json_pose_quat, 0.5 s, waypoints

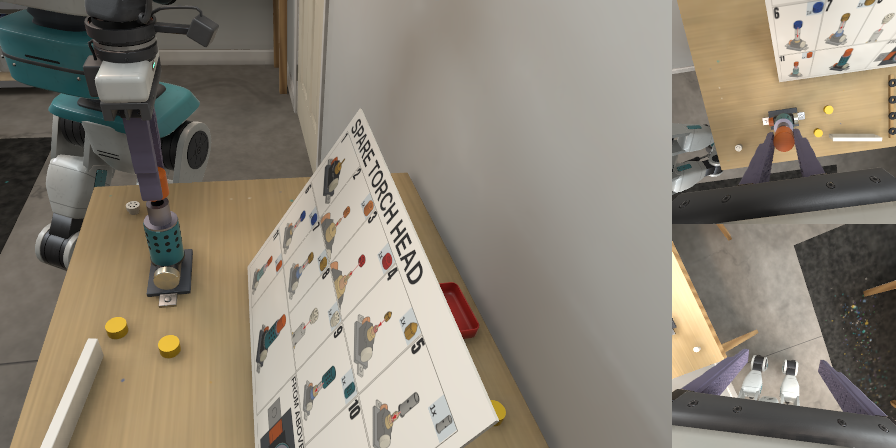R 439 -29 279, 0 0 -100, 0 -100 0, 128. L 439 458 168, 0 0 -100, 88 48 0, 34. Base. Camera 880 829 547, -75 -21 -63, -32 95 6
{"right": {"position": [0.439, -0.029, 0.279], "rotation": [0.000, -1.000, 0.000, 0.001], "gripper": 0.128}, "left": {"position": [0.439, 0.458, 0.168], "rotation": [0.000, 0.510, 0.860, 0.000], "gripper": 0.034}, "base": [0.000, 0.000, 0.000]}

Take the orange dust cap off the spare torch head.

{"right": {"position": [0.439, -0.030, 0.279]}, "left": {"position": [0.420, 0.472, 0.194], "rotation": [-0.002, 0.510, 0.860, 0.000], "gripper": 0.000}}
